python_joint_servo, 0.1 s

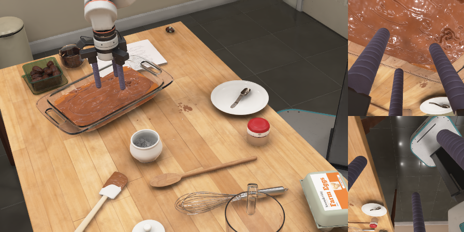R joints 124 21 77 113 92 94 -123, 433 41 252, 0 0 -100, 0 -100 0, 116. L joints 121 33 -26 53 28 -74 -14, 612 709 99, 0 0 -100, 17 -99 0, 70. Torso joints 786. Camera -8 1716 892, 30 -72 -63, -94 -35 -5
right.servo_j([2.168, 0.365, 1.342, 1.975, 1.598, 1.638, -2.141])
right.gripper.move(0.116)
left.servo_j([2.113, 0.582, -0.453, 0.922, 0.496, -1.286, -0.246])
left.gripper.move(0.070)
torso.move(0.786)

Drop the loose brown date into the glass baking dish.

left.servo_j([2.161, 0.562, -0.490, 0.915, 0.527, -1.358, -0.223])
